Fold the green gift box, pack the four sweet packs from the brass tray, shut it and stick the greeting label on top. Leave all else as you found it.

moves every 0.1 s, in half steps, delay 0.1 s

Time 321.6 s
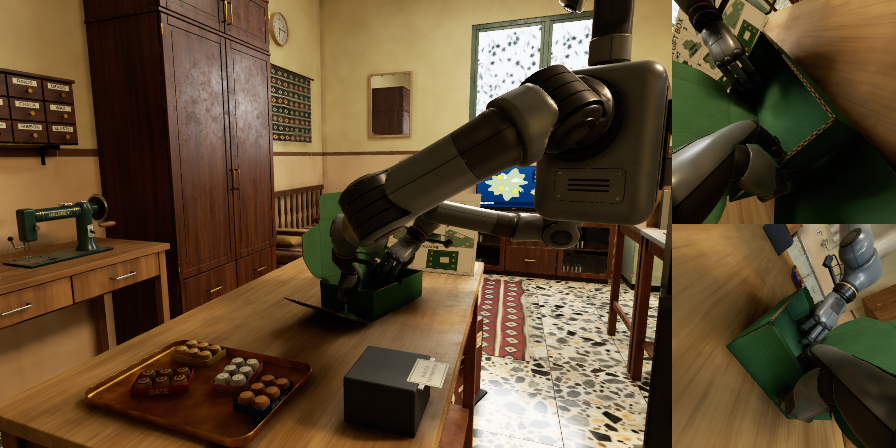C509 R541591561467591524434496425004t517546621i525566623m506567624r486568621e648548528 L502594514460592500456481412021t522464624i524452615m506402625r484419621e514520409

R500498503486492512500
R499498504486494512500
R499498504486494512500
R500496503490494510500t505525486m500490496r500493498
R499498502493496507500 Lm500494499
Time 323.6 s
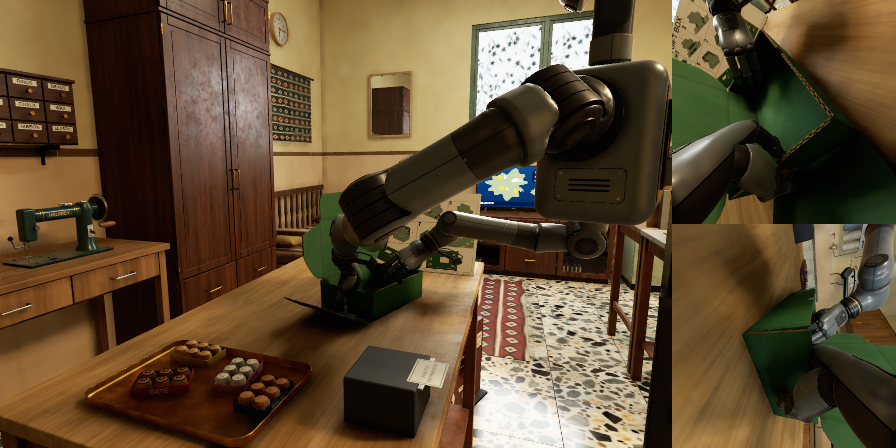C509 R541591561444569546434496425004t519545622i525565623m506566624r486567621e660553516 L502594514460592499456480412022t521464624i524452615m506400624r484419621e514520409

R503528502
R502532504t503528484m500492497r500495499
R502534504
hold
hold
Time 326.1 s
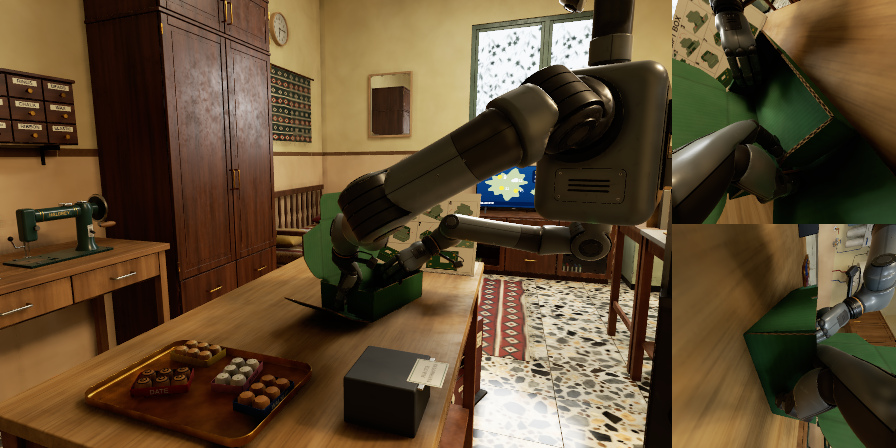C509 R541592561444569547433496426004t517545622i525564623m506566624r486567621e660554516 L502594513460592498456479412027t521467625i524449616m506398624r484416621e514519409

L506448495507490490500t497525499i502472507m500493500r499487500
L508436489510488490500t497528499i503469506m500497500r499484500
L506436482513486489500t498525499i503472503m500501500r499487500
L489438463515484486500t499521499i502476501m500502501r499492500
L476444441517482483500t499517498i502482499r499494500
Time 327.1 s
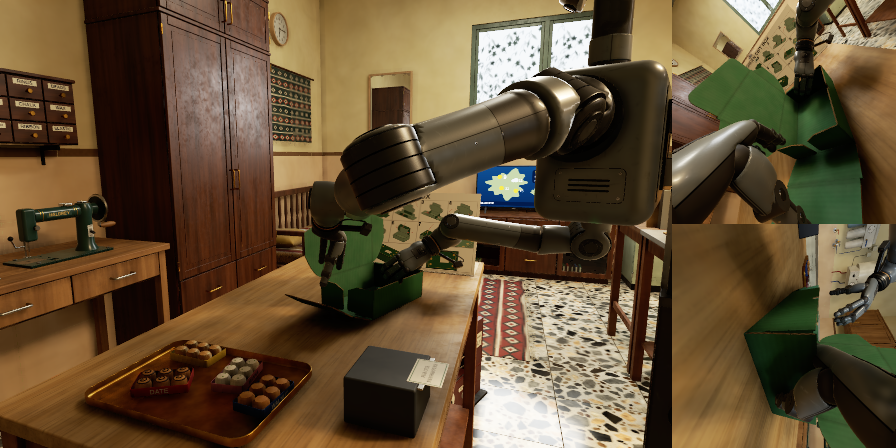C509 R541592561444568546433496425004t517545622i525565623m506566624r486567621e660553516 L495566488483597515481512402096t517513622i529395624m506393625r482393621e515504375

L444508416516482482500
L441520417517482483500
L444524421516482484500
L453536435512484486500
L468550452511490488500
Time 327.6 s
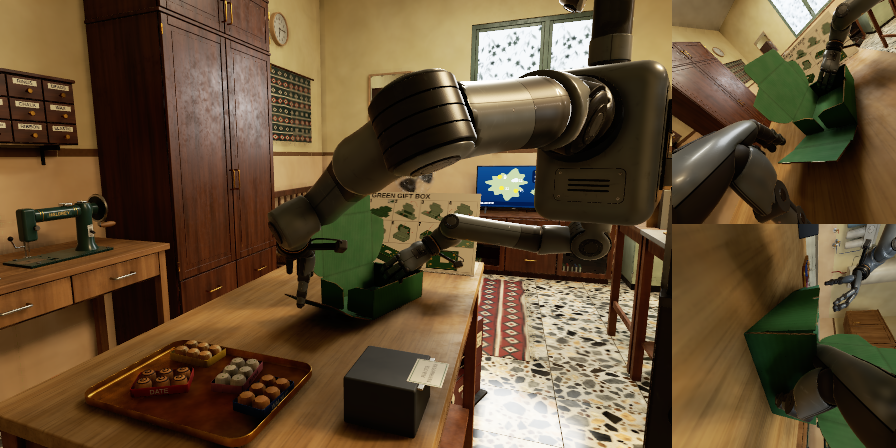C509 R541592561444568547433496425004t517545622i525565623m506566624r486567621e660553516 L480569466493596529501529404096t517513622i529395624m506393625r482393621e522492360

L481562474506494492500
L491566491503496495500e504546508
L498564503502496497500
L500558503
L500540503
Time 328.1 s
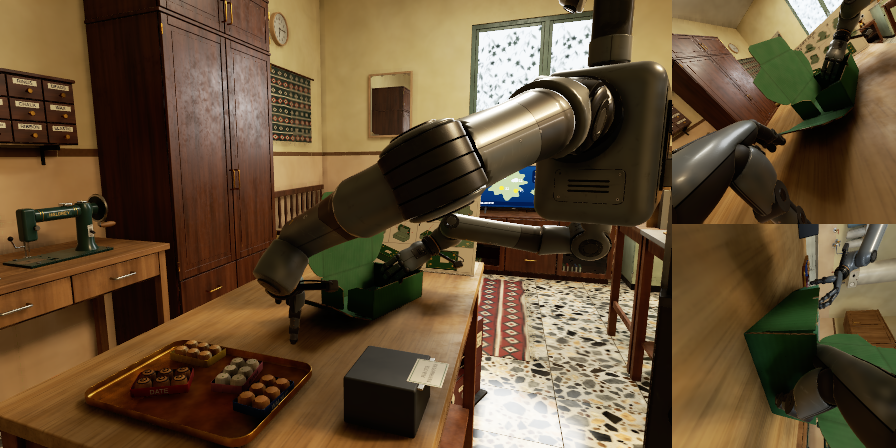C509 R541592561444568547433496425004t517545622i525565623m506566624r486567621e660554516 L477585461497594534508534406096t517513622i529395624m506393625r482393621e525504360

L499520502
hold
hold
hold
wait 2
L500500503
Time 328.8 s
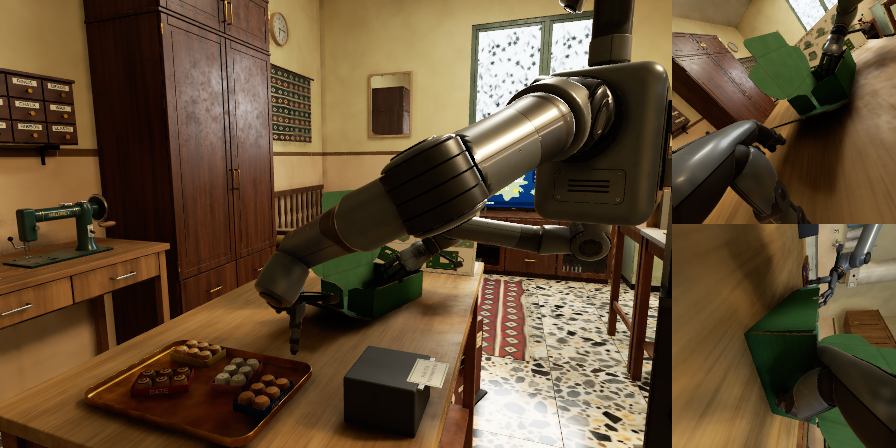C509 R541592561444568547433496425004t517545622i525565623m506566624r486567621e660554516 L477589461497594533508534406096t517513622i529395624m506393625r482393621e526508361

hold
L500500503
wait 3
Rr500497499 L519486528t500491502i500503501m500503500r500503500
L536474553501500498500t500485502i499508501m500509500r501509500
L530482551507506500500t500483502i499512501m500511500r501511500
L518496540516512502500t500487500i499510500m500511500r501510499
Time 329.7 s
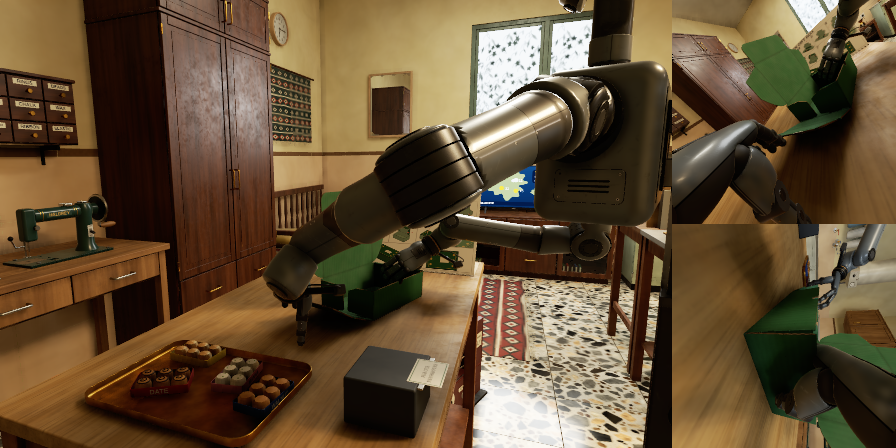C509 R541592561444568547433496425004t517545622i525565623m506566624r486567621e660554516 L481586466497594534509534406091t517505623i529399625m506396625r482397622e524505362

L515498538524516500500t500490500m500511500r501511500
R502520501 L516490543530518499500t500496500i500505499m500512500r501511500
L518490547530518499500t500496500i500498500m500501500r500505500
L519494553528518498500t500489499i500502500m500499500r500502500e517562539
L513502568524518497500t501478497i500508500m500501499e503556561
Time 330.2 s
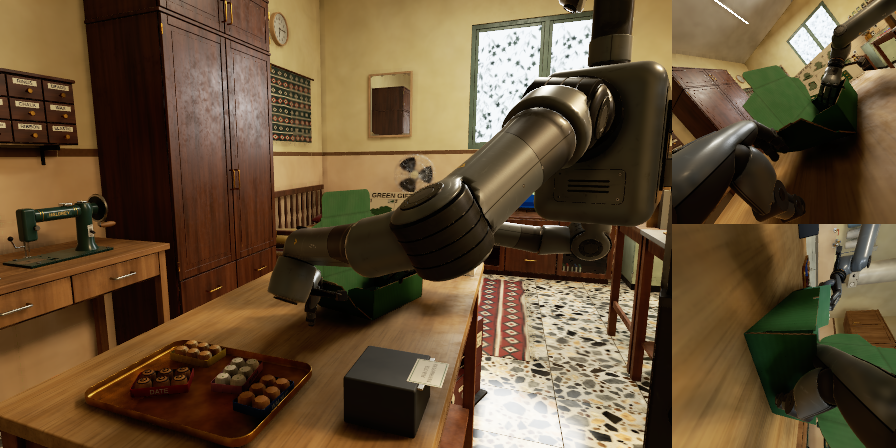C509 R541592561444568547433496425004t517545622i525565623m506566624r486567621e660554516 L487583478503584554496554416062t517491624i527411625m506413625r484413621e530523366

L505508580520518497500t502468493i499517499m500508499
L510508566515518496500i499516499m500510499r500504500
L518504547514516498500t499519502i500498499m500504500
L522502535513514499500i501492500
L520502534512512496500m500497501
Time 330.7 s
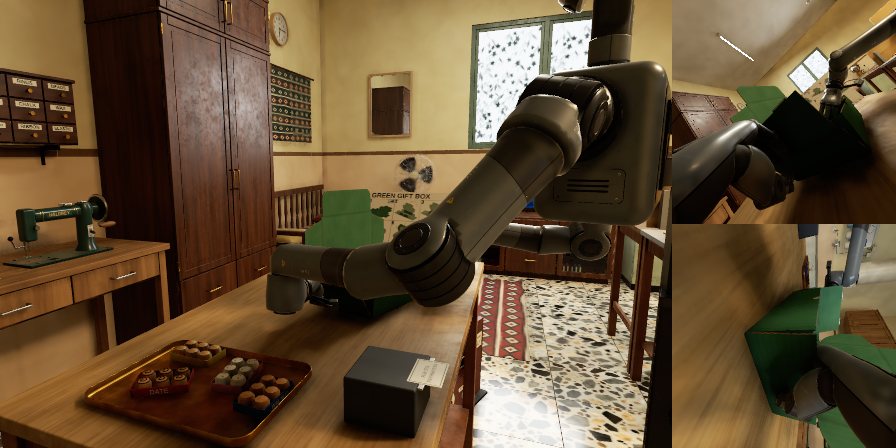C509 R541592561444568546433496425004t517545622i525565623m506566624r486567621e660554516 L491583494515573567484569429024t519464620i526426625m506420624r484416621e530535383

L520498534511512495500i501494500
L520492534507514497500
L520488534503516500500i500495500
L519484536500518500500e480488535
L519482536497520500500
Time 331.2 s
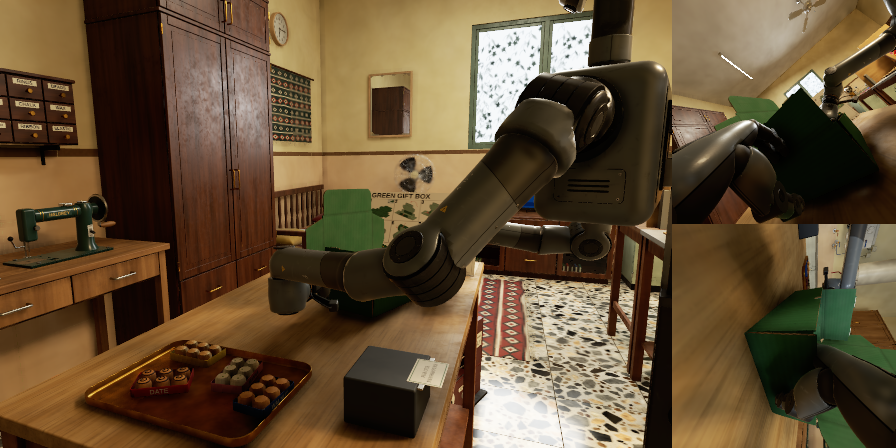C509 R541592561443568546434496425004t517545622i525565623m506566624r486567620e660554516 L497581503526566570477575438055t517489623i527418625m506417625r484417621e530538393

R500520500 L524486539493522503500
L528490544489524505500i501491501
L530498544487524505500i501486501
R498520496 L525510540480520511500i502482501
Rr500498500 L521518537470514518500i502478502m500498500
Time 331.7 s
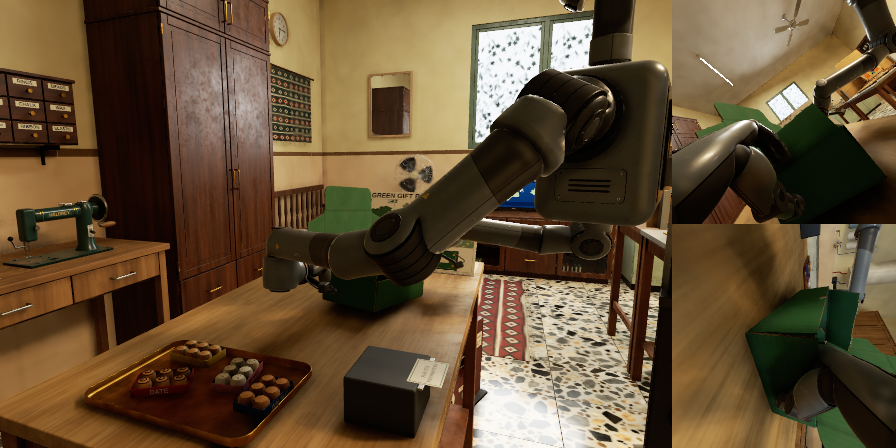C509 R542592562443567547434496425004t517543623i525563623m506564624r486565620e661553517 L501576509537570561463571440049t517489623i526429623m506418624r484417621e524533403

R494520491 L518524533464510523500i502473502
Rr500498500 L518528530462506529500i503469502e474464516
Rt506534482r500497500 L521532529465502536500i503464502
R492520487 L525530527470498545500i504460501
Rr500497499 L525538523480494549500i504456500
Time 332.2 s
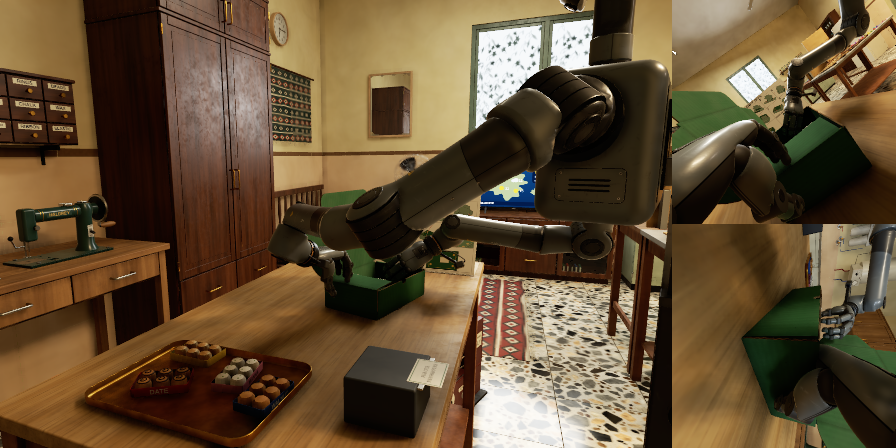C509 R542592563444567549432498426004t516540623i525560622m506562623r486563620e661553516 L503580513522591534444540427047t517489623i525436621m506416624r484417621e517524407

Rr500496499 L525550520488494548500i504453499
L520552517494496530500i505450499
R491520489 L514554515i505446499
Li505444500m500500501
R489520487 L509552511
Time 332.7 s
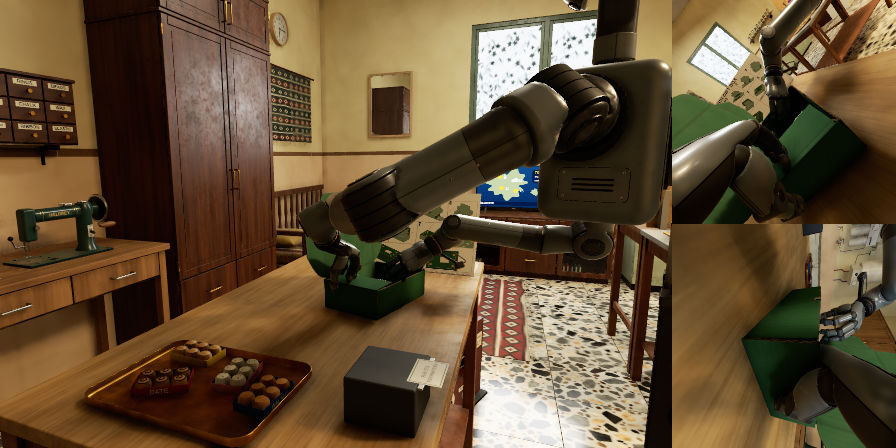C509 R542592563444567549432498426004t515540624i525559622m506561623r486562620e660553516 L504579514491596526438515423044t517489623i525440617m506417623r484417621e514518402

hold
Lm500500502
hold
hold
hold
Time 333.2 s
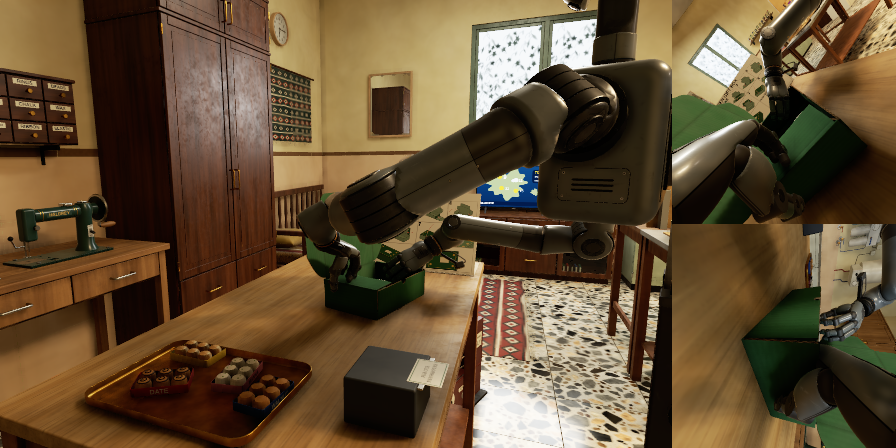C509 R542592563444567549433498426004t515540624i525559622m506561623r486562620e660553516 L504579514492596527438516424045t517489623i525439616m506417624r484417621e514519402

Rt507536481 Lm500500502
Lm500500503
hold
hold
hold
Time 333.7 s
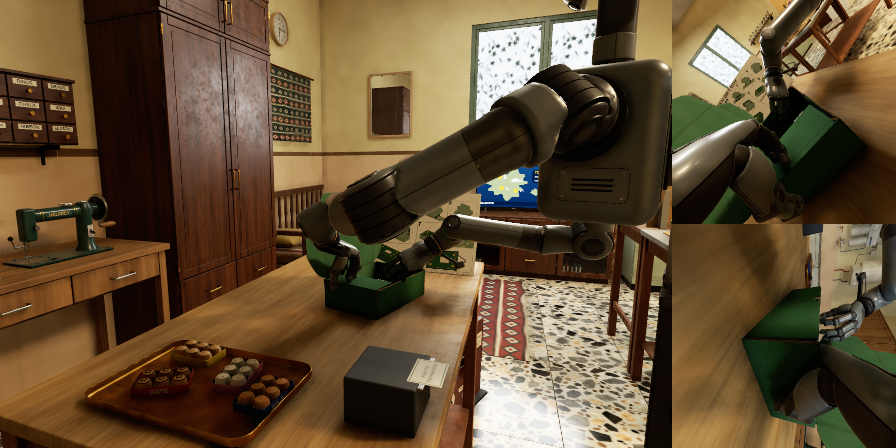C509 R542592563444567549433498426004t515540624i525559622m506561623r486562620e660553516 L504579514492596528437516424045t517489623i525439616m506417624r484417621e514519402

Lm500499502
hold
hold
hold
hold
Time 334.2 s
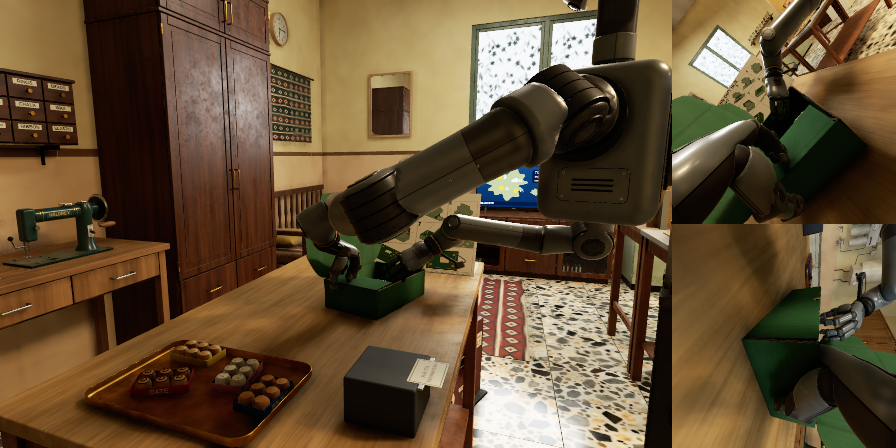C509 R542592563444567549433498426004t515540624i525559622m506561623r486562620e660553516 L504579514492596528437517424045t517489623i525439616m506417624r484417621e514519402

hold
hold
L511552513
hold
Lm500499503
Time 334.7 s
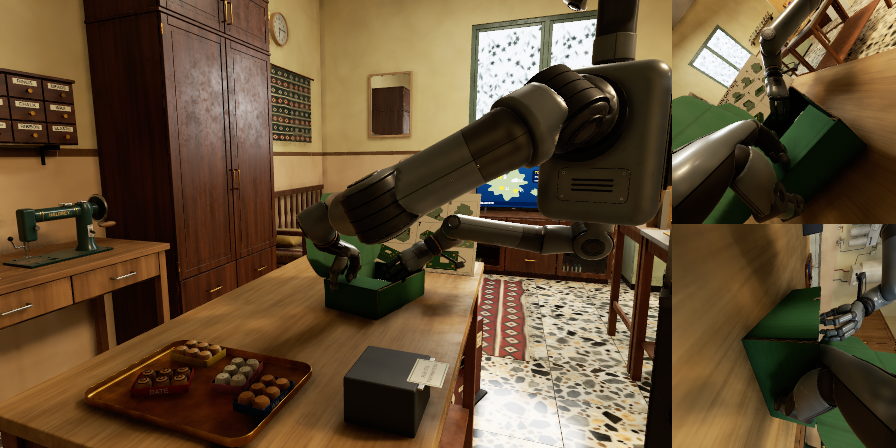C509 R542592563444567549433498426004t515540624i525559622m506561623r486562620e660553516 L504579514492596528437517424045t517489623i525439616m506417624r484417621e514519402

hold
Lm500498503
Lm500498502
Lm500499500
L497548493i498515504
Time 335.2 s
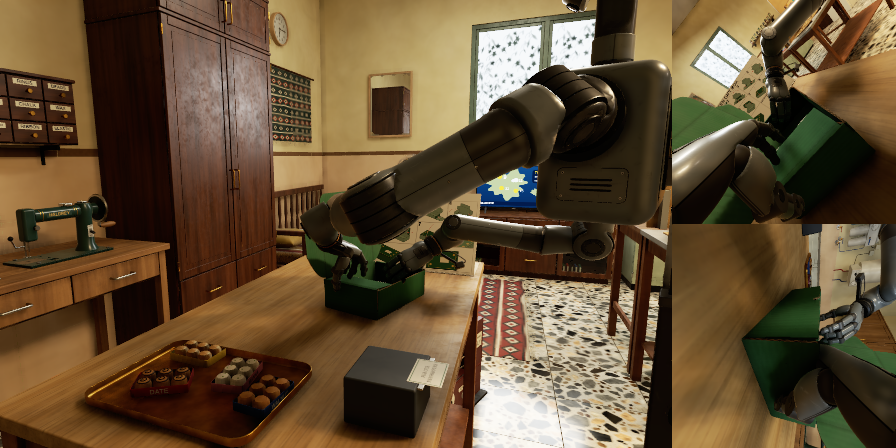C509 R542592563444567549432497426004t515540624i525559622m506561623r486562620e661553516 L506580517492596529438518424068t517489623i530387619m506422622r484417621e514519403

R491520489 Li497528506m500492504
R491520489 L495544489490498500500i497527505m500491505
L496540492i499514501m500491505
L496530492i499514501m500490505
L496518492i498516501m500489505
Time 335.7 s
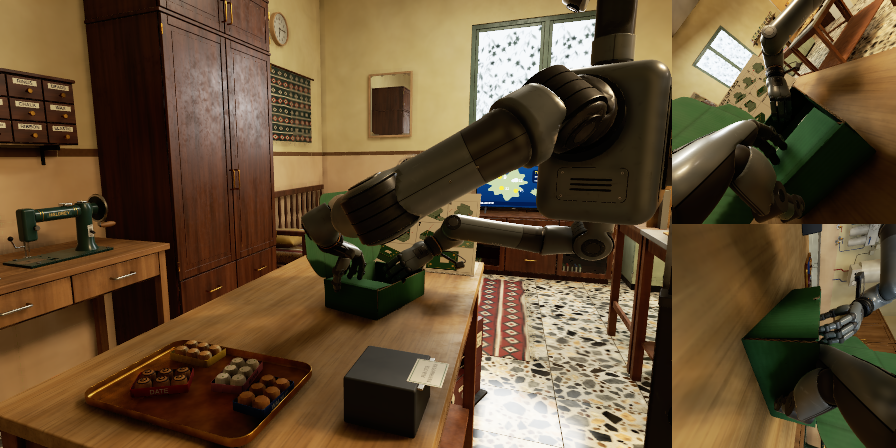C509 R542592563444567549432497426004t515540624i525559622m506561623r486562620e661553516 L506580516492595529439518423060t517490623i528407624m506421623r484417621e514520402

L497506493i498516501m500489504
L495498497i499515501m500498501
R500520497r500495499 L498494503i499512500m500505498
R503520500 L500494507m500507497
Rt507534482 L500496507i500502500
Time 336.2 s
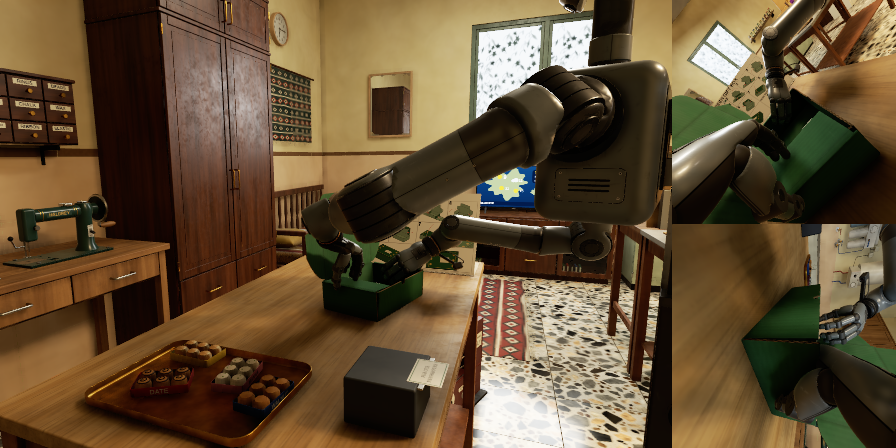C509 R541592561443567548433497426004t515541623i525560622m506562623r486564621e660554516 L506578515492596525439515423054t517490623i526424625m506413626r484417621e514518401

L499500504i500499500
R503520500 L499504504499500502500i500497500
Li500495500
Li501494500
L499502502i501494500
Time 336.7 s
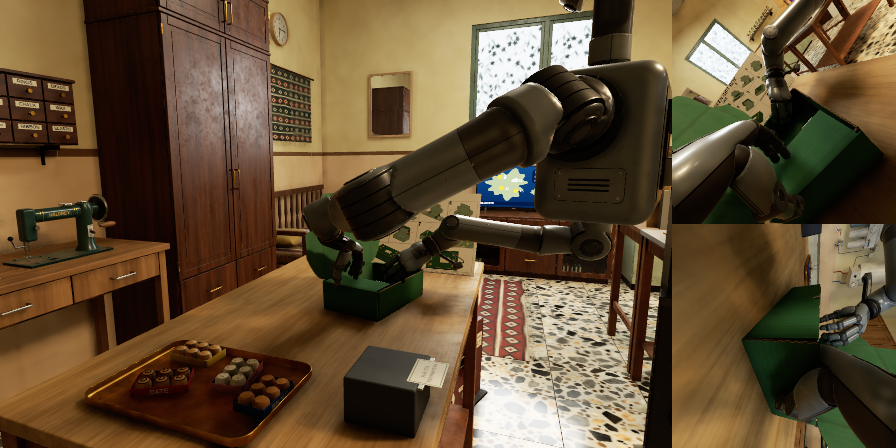C509 R541592561443567548433497426004t515542623i525561622m506563623r486564621e660553516 L506577516491596525439514422053t517489623i526422625m506417625r484417621e513518402

Li500495500
Li500496500
L500504500
R503520500 L504508498503496492500
L511512495510492483500e506512482
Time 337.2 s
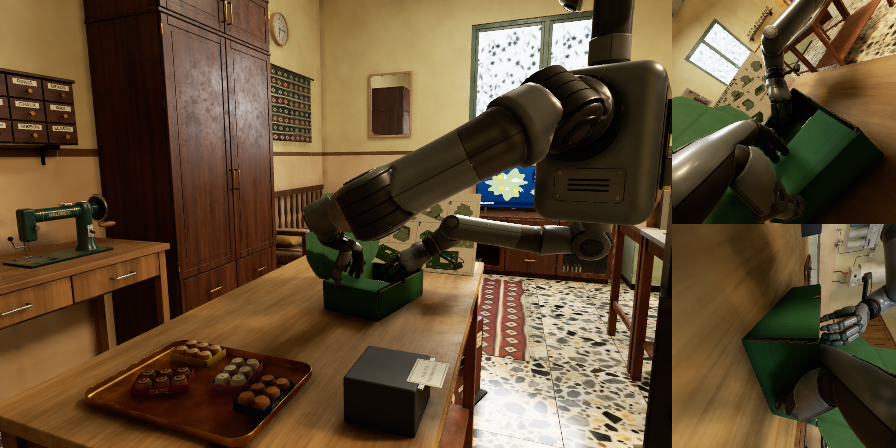C509 R541592561443567548433497426004t515542623i525561622m506563623r486564621e660553516 L506577516491596525439515422056t517489623i527416624m506417625r484417621e513517402

L508514499513496478500
L504512505513502478500
L503512510509502484500
L504512508
L504514508495500504500i500501501
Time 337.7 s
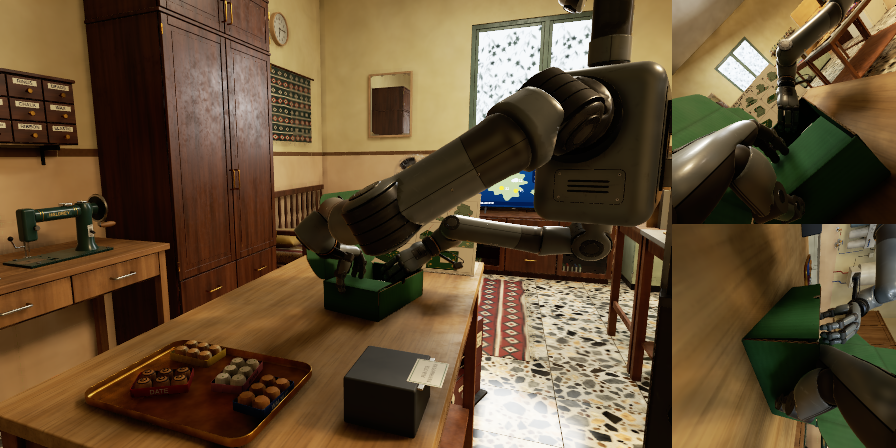C509 R541592561443567548433497426004t515542623i525561622m506563623r486564621e660554516 L509580516507594534444532423059t517492623i527416624m506417625r484417621e516522401

L504520508490498510500t500497501
L504522508488496516500t500496501
L505524506488496521500t500494501i500501500m500501500r500504500
L504516505491498516500t501490500i500503500m500502500r500505500
Lt501484499i500507499m500504500
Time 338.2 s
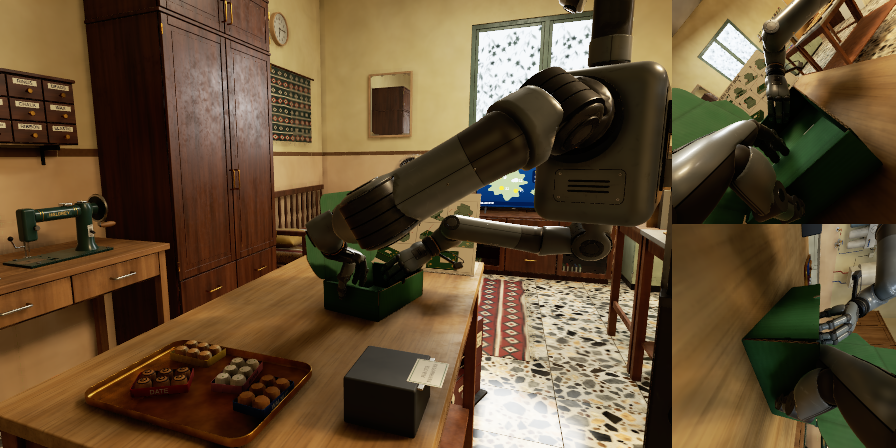C509 R541592561443567548433497426004t515542623i525561622m506563623r486564621e660554516 L509584516494596526443518420059t516492624i527417625m506417625r484419621e515521402

Li500506499
Li500506499r500501500
L503502507t502486499
L503504507499500502500t502485499i500504500m500501500
L503512507490498507500t502484498i500505500m500502499
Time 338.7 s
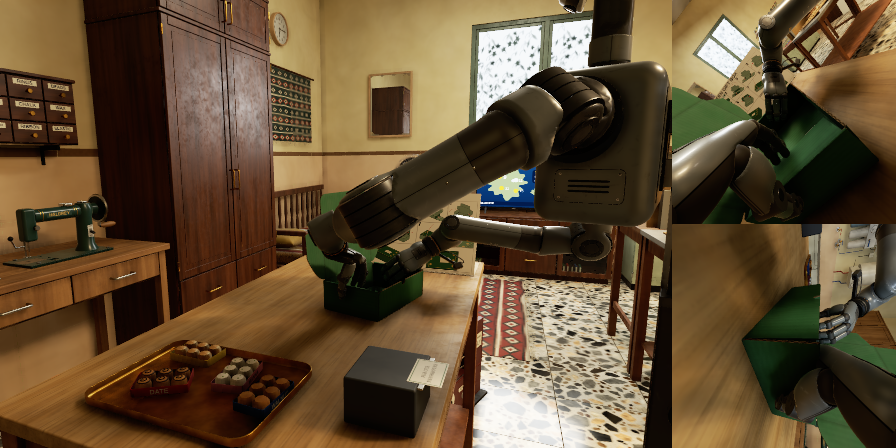C509 R541592561443567548433497426004t515542623i525561622m506563623r486564621e660554516 L509585516493597525443517419051t516488624i527421624m506421625r485422621e515520402

L501520506481496513500t502481497i499508499m500505499r500504500
L500522507481494513500t502481497i499510499m500505499r500505500
L499522504486496510500t503481497i499510498m500505499
L499518504491498506500t503480497i499509499m500505500r500503500
Rt507532483m500493497r501493498 L499518502t503479497i499509499m500504500r500503500
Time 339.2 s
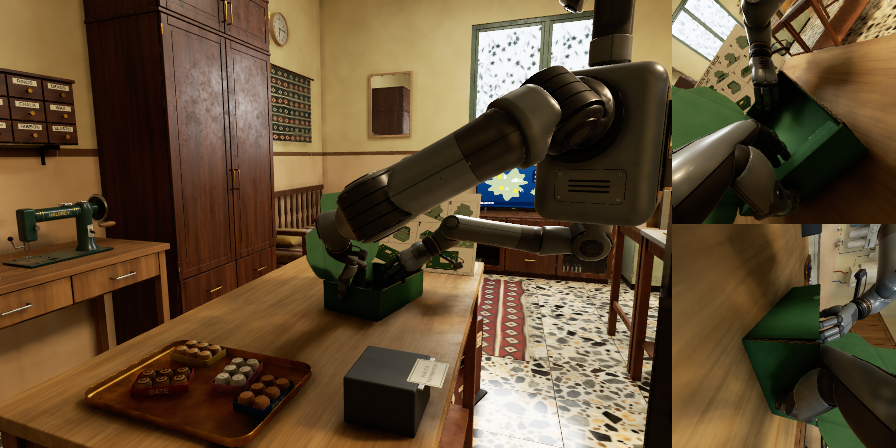C509 R541592561443567548433497426004t515542623i525561622m506563623r486564621e660554516 L508588515483598512445501416037t516481623i526427624m506427623r485426621e514519406

L499516502497500500500t503479496i499509499m500504500r500504500
L499518502t503478495i499509498m500504499r500504500
L500514503t503479495i499510498m500505499r500504500
L502512501t503479494i499510498m500505499r500504500
L502510504t503479494i499509498m500505500
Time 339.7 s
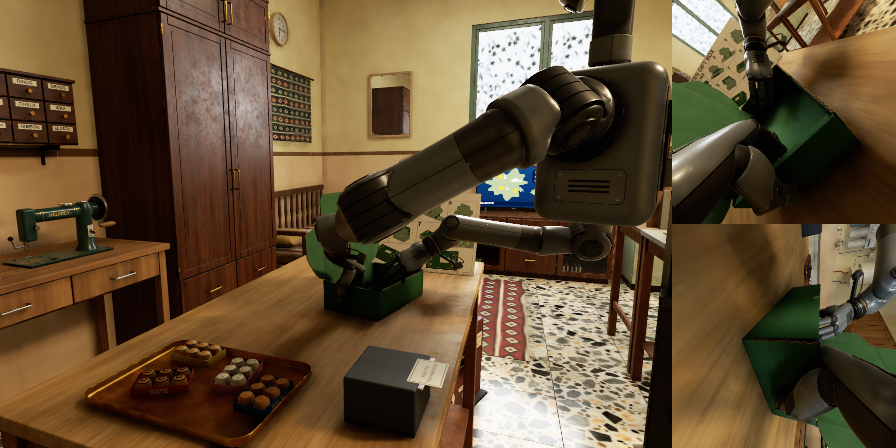C509 R541592561443567548433497426004t515541623i525561622m506563623r486564621e660554516 L506591513482598510446498416022t516472622i525435623m506434623r486432621e514519406

L502508504t504478494i499510498m500505500r500503500
L502508501t504477493i499511497m500505499r500503500e499496502
Lt504475492i499512496m500506498r500503500
L500510503i499513496m500507498r500505498
L500510500t504474491i499514496r500505498
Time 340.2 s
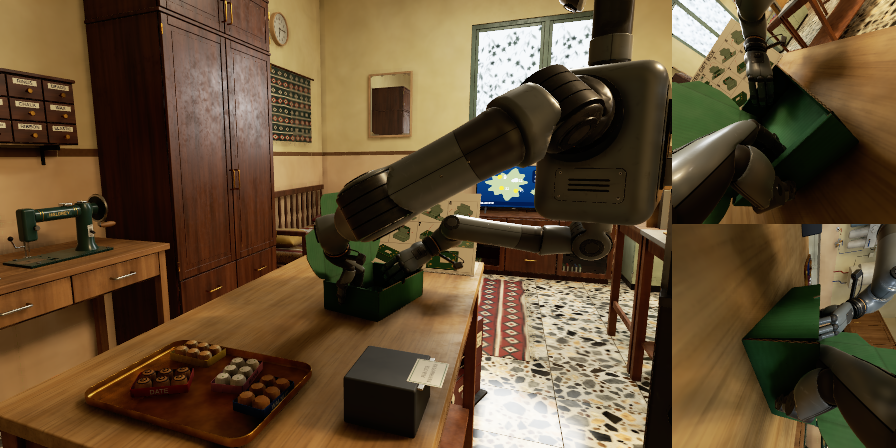C509 R541592561443567548433497426004t515541623i525561622m506563623r486564621e660553516 L506591513482598510445499416019t515470622i525435624m506435623r486436621e514518405

Lt505473490m500508497
L499510502
L500510500501500498500t505472489i499514495
L498510499502500497500t505471489i499515495m500508497
L498510499505502496500t505470488
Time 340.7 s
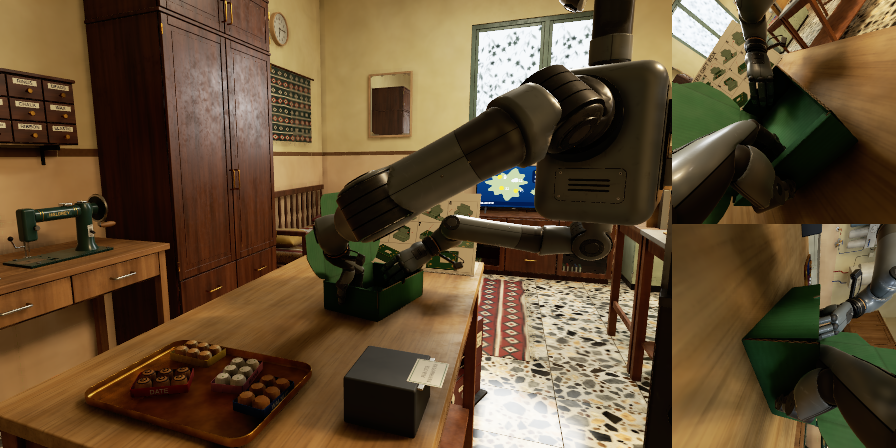C509 R541592561443567548433497426004t515541623i525561622m506563623r486564621e660553516 L506591513483598512445501416017t515469622i525436624m506436623r486437621e514519404

L497510498507504493500
L498508496510504493500t505471488i499516494m500509496
L498506496510502493500
R503518500 L500506497511502491500t505474489m500510495r500505499
L498504499511502491500
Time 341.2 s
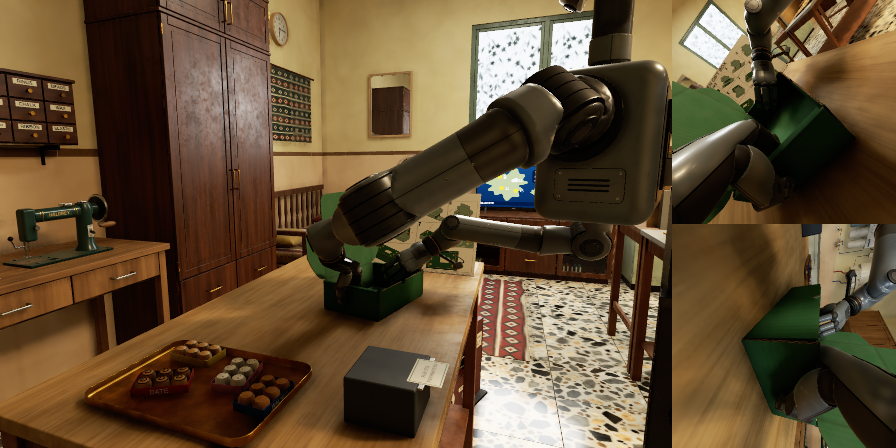C509 R541592561443567548433497426004t515541623i525561622m506563623r486564621e660553516 L505591512489597520444511418011t515465621i525438623m506437623r486437621e514519402

L499504502510502493500t505475490i499516495m500511496r500505498
L501502506509502494500i499512496m500509497r500505498
hold
L501502506
Lm500509496
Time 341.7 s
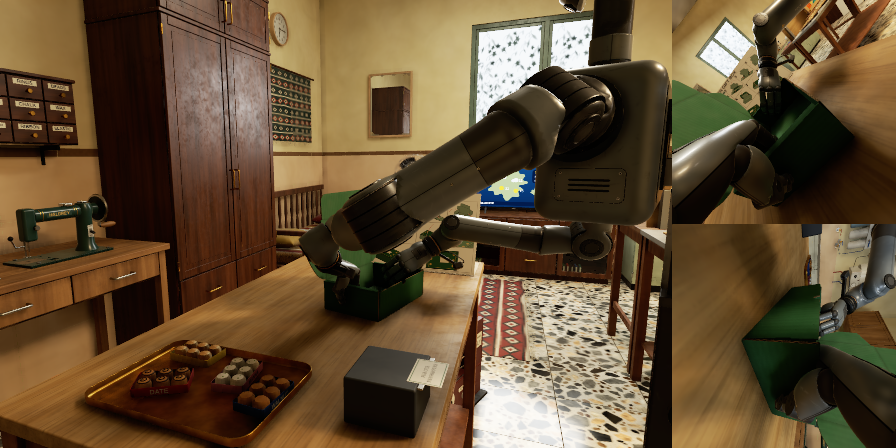C509 R541592561443567548433497425004t515541623i525561622m506563623r486564621e661553516 L505591511494596527443519420004t516462621i525442623m506441622r486439620e516521400

hold
L501502506500500503500
L503506502501498516500
L503508500504496530500
L504510498509496536500
L504512498513496534500
L504514498516496533500t504479491m500510495
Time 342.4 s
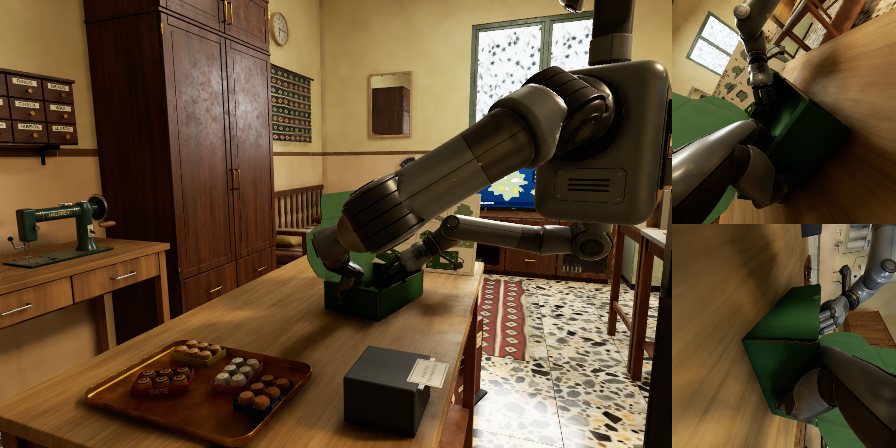C509 R541592561443567548433497425004t515542623i525561622m506563623r486564621e660553516 L505591511477593530442511419004t516461621i525442623m506440623r486439620e516521396

L505514496515496535500
L505516496513496534500
L502516497514494532500t505477490i499513495m500513494
L502518497517494532500
L501522496515496530500
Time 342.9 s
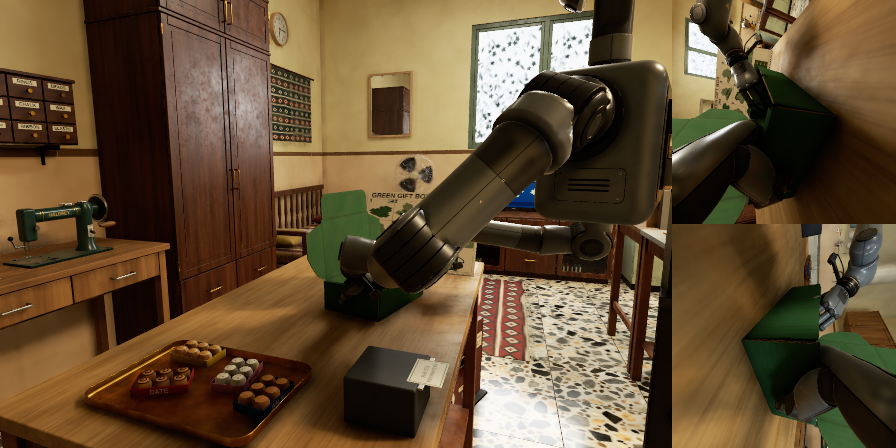C509 R541592561443567548433497425004t515541623i525561622m506563623r486564621e660553516 L505591511450577540443505418004t515461621i525442623m506441623r486439620e527534388

L499524494509498519500
L496528495
L496532495499498504500t506472487i499514494m500508497r500502500
L496536495
hold
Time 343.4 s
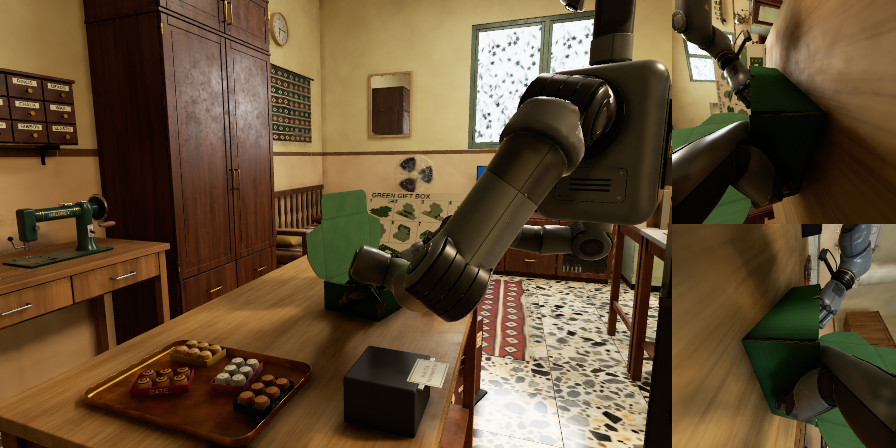C509 R541592561443567548433497425004t515541623i525561622m506563623r486564621e660553516 L506592511440567544444504417004t514462621i524443623m506441623r486440620e536541386

L496536495
Lr500504499
hold
Lt507475489i499513495m500508497
Lt506481493i499509497m500505498r500503499
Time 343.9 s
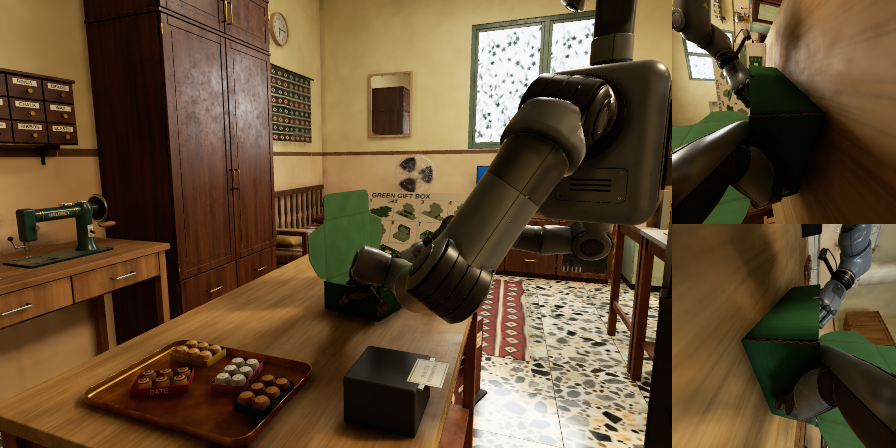C509 R541592561443567548433497425004t515541623i525561622m506563623r486564621e660553516 L506592511440568543445504417003t513462621i524443623m506441624r486439621e537542386

L495536494t505488497i500505499m500503499r500502500
Lt505492498i500503499m500502499r500501500
L495536494t505495499i500502500m500501500
Rt508532484i499489496r501492497 Lt504496499i500501500
L495536494t503497500i500499500
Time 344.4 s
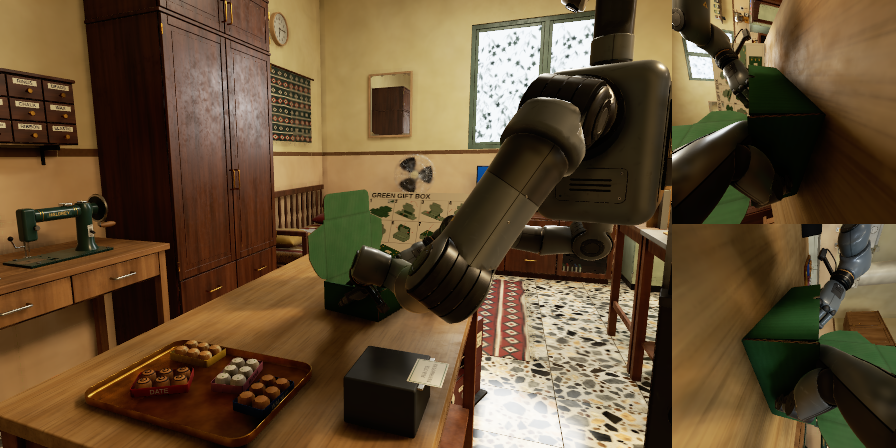C509 R541592561443567548433497425004t515542623i525561622m506563623r486564621e660553516 L506593511441568543445504417006t514463622i525442623m506440624r486439621e536542386

Lt503498500m500501500
L493536495t502498500
hold
hold
Lt501498500i500500501
